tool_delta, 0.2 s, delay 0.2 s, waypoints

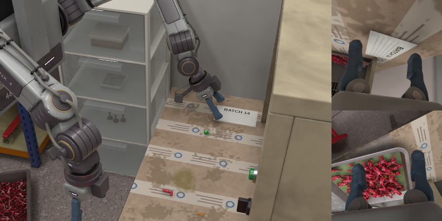R -145 745 621, 0 100 0, 42 0 91, 72. L 171 905 1147, 56 82 -9, 16 0 99, 72. Base. Camera 936, 1 63 78, 100 -1 0

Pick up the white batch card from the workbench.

R500500500500500500500 L424506553479499470500 B500500500
